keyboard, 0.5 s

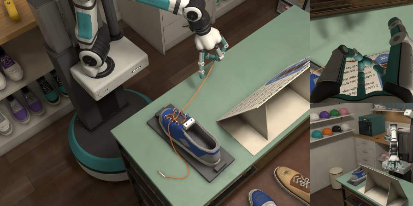R 160 999 916, 35 93 -9, 86 -36 -36, 4, tips 0 -9 133, 93 -30 143, 7 9 134, -6 7 134, -94 -30 143. Base. Camera 1114, -7 81 58, 100 8 0

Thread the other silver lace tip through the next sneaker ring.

> d60 r9 w64 i3 e1 l3 x4
